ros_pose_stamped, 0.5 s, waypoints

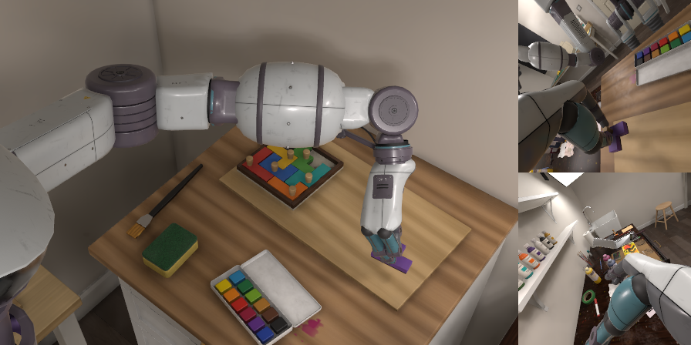R 503 -559 281, 85 -11 -52, -23 -96 -17, 119, tips 21 -14 152, 30 130 154, 6 130 155. L 659 -117 97, 12 -32 -94, 93 37 -1, 1, tips 21 -43 153, 24 -73 155, 9 -55 79. Base. Camera -23 -399 1082, 51 44 -74, 65 -76 -1
right_pose: {position: {x: 0.5035, y: -0.5593, z: 0.2814}, orientation: {x: -0.859, y: 0.143, z: -0.491, w: 0.018}}
right_gripper: {position: 0.1190}
right_thumb: {thumb_x: 0.0213, thumb_y: -0.0136, thumb_z: 0.1519}
right_index: {index_x: 0.0299, index_y: 0.1296, index_z: 0.1536}
right_middle: {middle_x: 0.0057, middle_y: 0.1302, middle_z: 0.1545}
left_pose: {position: {x: 0.6590, y: -0.1168, z: 0.0969}, orientation: {x: 0.551, y: 0.816, z: -0.100, w: 0.140}}
left_gripper: {position: 0.0006}
left_thumb: {thumb_x: 0.0212, thumb_y: -0.0427, thumb_z: 0.1529}
left_index: {index_x: 0.0240, index_y: -0.0725, index_z: 0.1551}
left_middle: {middle_x: 0.0091, middle_y: -0.0549, middle_z: 0.0790}
base: {forward: 0.0000, left: 0.0000, turn_left: 0.000}

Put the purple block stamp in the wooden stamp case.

right_pose: {position: {x: 0.5033, y: -0.5590, z: 0.2817}, orientation: {x: -0.859, y: 0.143, z: -0.491, w: 0.018}}
left_pose: {position: {x: 0.6888, y: -0.0619, z: 0.1013}, orientation: {x: 0.278, y: 0.945, z: -0.060, w: 0.162}}
left_gripper: {position: 0.0000}
left_thumb: {thumb_x: 0.0221, thumb_y: -0.0512, thumb_z: 0.1506}
left_index: {index_x: 0.0250, index_y: -0.0639, index_z: 0.1526}
left_middle: {middle_x: 0.0091, middle_y: -0.0549, middle_z: 0.0788}
